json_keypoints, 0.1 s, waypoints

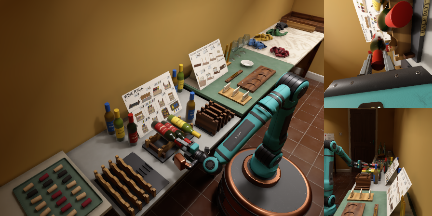R 374 565 143, 100 6 -3, -3 -1 -100, 29. Base. Camera -187 1205 1085, 57 -52 -64, -67 -75 1
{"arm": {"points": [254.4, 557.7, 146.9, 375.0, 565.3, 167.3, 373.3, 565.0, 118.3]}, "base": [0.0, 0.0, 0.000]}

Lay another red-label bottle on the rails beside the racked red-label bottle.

{"arm": {"points": [255.7, 557.7, 132.7, 375.4, 566.0, 142.8, 375.5, 566.0, 122.8]}, "base": [0.0, -0.5, 0.000]}
